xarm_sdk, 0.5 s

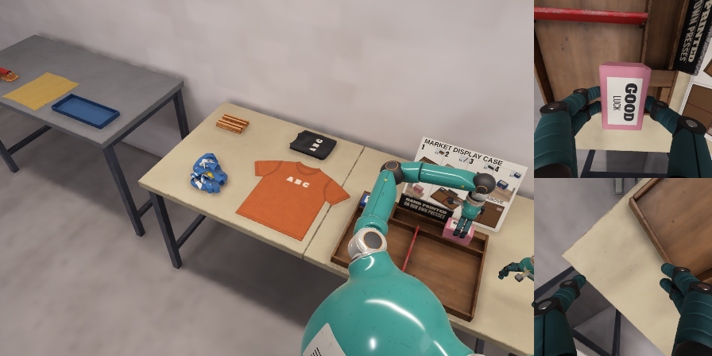R 503 -78 970, 0 -1 -100, 0 100 -1, 105, tips 0 -62 146, 12 60 147, -12 61 146. L 511 195 986, 0 -1 -100, 83 56 -1, 55, tips 0 37 145, 12 -35 146, -12 -35 146. Base. Camera -543 -297 2176, 31 63 -71, 89 -45 -1
right.set_servo_cartesian([503.3, -78.1, 970.2, -179.5, -0.1, 179.8])
right.set_gripper_position(708)
right.move_thumb(0.0, -61.7, 145.6)
right.move_index(11.5, 60.2, 146.7)
right.move_middle(-11.5, 60.7, 146.5)
left.set_servo_cartesian([511.4, 195.1, 986.5, -179.7, 0.4, 123.9])
left.set_gripper_position(371)
left.move_thumb(0.0, 36.9, 145.5)
left.move_index(11.5, -35.2, 146.3)
left.move_middle(-11.5, -35.2, 146.4)
base.move(0.0, 0.0, 0.0)

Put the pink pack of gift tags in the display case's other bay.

right.set_servo_cartesian([503.6, -78.3, 969.9, -179.6, -0.1, 179.8])
right.set_gripper_position(709)
right.move_thumb(0.0, -61.3, 145.4)
right.move_index(11.5, 60.1, 146.5)
right.move_middle(-11.5, 61.0, 146.4)
left.set_servo_cartesian([572.6, 182.6, 955.0, -180.0, 0.0, 124.2])
left.set_gripper_position(270)
left.move_thumb(0.0, 25.9, 143.9)
left.move_index(11.5, -26.6, 145.2)
left.move_middle(-11.5, -26.6, 145.2)
base.move(0.1, 0.0, 0.0)
